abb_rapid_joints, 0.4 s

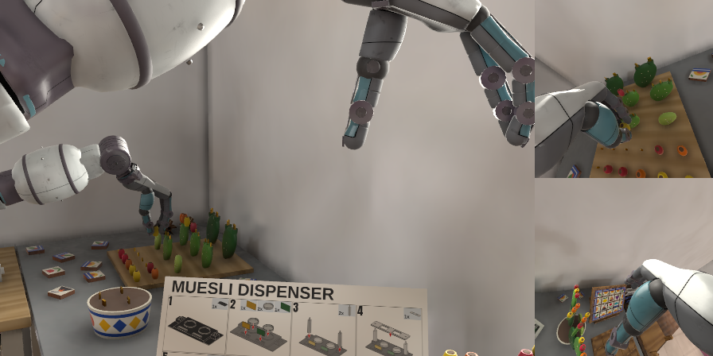R joints 71 69 -32 92 47 -91 42, 696 -652 561, 8 -6 -99, 80 -59 10, 119, tips 21 -14 152, 30 130 154, 6 130 155. L joints 17 41 1 101 20 -76 34, 635 540 131, -2 3 -100, -88 -48 0, 9, tips 22 -43 154, 34 -72 154, 9 -72 155. Torso joints 558. Camera 363 -1115 629, 34 92 -21, 94 -35 1
T_ROB_R: MoveAbsJ [70.8,68.6,-31.5,91.9,47.0,-91.2,42.0], vmax, fine, tool0;
T_ROB_R: g_MoveTo 119.0;
T_ROB_R: Set_thumb [21.3,-13.6,151.9];
T_ROB_R: Set_index [29.9,129.6,153.6];
T_ROB_R: Set_middle [5.7,130.3,154.5];
T_ROB_L: MoveAbsJ [16.9,41.0,0.7,100.9,20.3,-76.4,34.3], vmax, fine, tool0;
T_ROB_L: g_MoveTo 9.3;
T_ROB_L: Set_thumb [21.9,-42.6,153.8];
T_ROB_L: Set_index [34.2,-72.3,154.3];
T_ROB_L: Set_middle [9.5,-72.3,155.3];
Set_torso [557.5];

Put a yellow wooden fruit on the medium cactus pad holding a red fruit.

T_ROB_R: MoveAbsJ [70.8,68.5,-31.6,91.8,47.0,-91.2,42.0], vmax, fine, tool0;
T_ROB_R: Set_thumb [21.2,-13.5,151.9];
T_ROB_R: Set_index [30.0,129.5,153.6];
T_ROB_R: Set_middle [5.7,130.2,154.5];
T_ROB_L: MoveAbsJ [30.6,46.7,-6.3,86.3,45.4,-67.9,-0.2], vmax, fine, tool0;
T_ROB_L: g_MoveTo 0.0;
T_ROB_L: Set_thumb [21.9,-50.6,151.8];
T_ROB_L: Set_index [33.4,-70.7,154.1];
T_ROB_L: Set_middle [8.5,-67.3,153.2];
